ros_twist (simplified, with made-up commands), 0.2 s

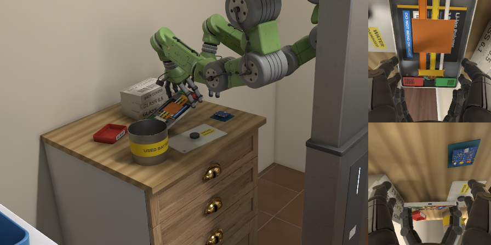R 488 -29 996, 4 36 -93, -99 12 0, 126, tips 19 -80 143, 18 80 143, -18 80 143, -18 -79 143. L 497 52 989, -3 -32 -95, 99 -11 1, 118, tips 18 68 148, 18 -66 147, -18 -67 147, -18 68 147. Base. Camera -632 1231 1628, 63 -65 -41, -74 -67 -6

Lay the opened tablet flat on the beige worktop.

right_twist: {linear: {x: -0.007, y: 0.023, z: -0.013}, angular: {x: -0.37, y: 0.02, z: -0.01}}
right_gripper: {position: 0.126}
right_thumb: {thumb_x: 0.000, thumb_y: 0.000, thumb_z: 0.000}
right_index: {index_x: 0.000, index_y: 0.000, index_z: 0.000}
right_middle: {middle_x: 0.000, middle_y: 0.000, middle_z: 0.000}
right_ring: {ring_x: 0.000, ring_y: 0.000, ring_z: 0.000}
left_twist: {linear: {x: -0.001, y: 0.039, z: -0.120}, angular: {x: 0.73, y: -0.06, z: -0.05}}
left_gripper: {position: 0.104}
left_thumb: {thumb_x: 0.000, thumb_y: 0.000, thumb_z: 0.000}
left_index: {index_x: 0.000, index_y: 0.000, index_z: 0.000}
left_middle: {middle_x: 0.000, middle_y: 0.000, middle_z: 0.000}
left_ring: {ring_x: 0.000, ring_y: 0.000, ring_z: 0.000}
cmd_vel: {linear: {x: 0.000, y: 0.000}, angular: {z: 0.00}}
